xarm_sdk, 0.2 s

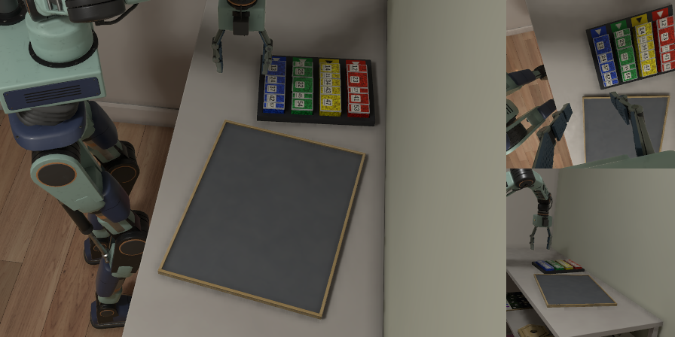R 404 -117 168, 1 0 -100, 95 -30 1, 87. Base. Camera 113 -1249 1288, 17 59 -79, 97 -25 2
arm.set_servo_cartesian([404.0, -117.5, 167.5, 179.5, 0.0, 72.6])
arm.set_gripper_position(536)
base.move(0.0, 0.0, 0.0)

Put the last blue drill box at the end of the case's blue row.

arm.set_servo_cartesian([377.9, -109.7, 173.5, 180.0, -0.1, 72.6])
arm.set_gripper_position(782)
base.move(0.0, 0.1, 0.0)
